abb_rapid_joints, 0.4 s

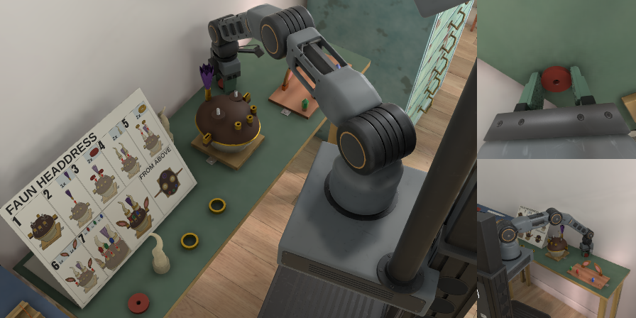R joints 37 75 54 0 51 -85, 535 -360 14, 0 0 -100, -74 67 0, 44. Torso joints 517. Base. Camera 32 754 1152, 24 -58 -78, -92 -38 0
MoveAbsJ [37.2,75.4,53.7,0.3,50.8,-85.2], vmax, fine, tool0;
g_MoveTo 43.7;
Set_torso [517.2];
Set_base [0.0,0.0,0.0];

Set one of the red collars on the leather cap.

MoveAbsJ [36.5,59.1,72.3,0.3,48.5,-84.5], vmax, fine, tool0;
g_MoveTo 33.7;
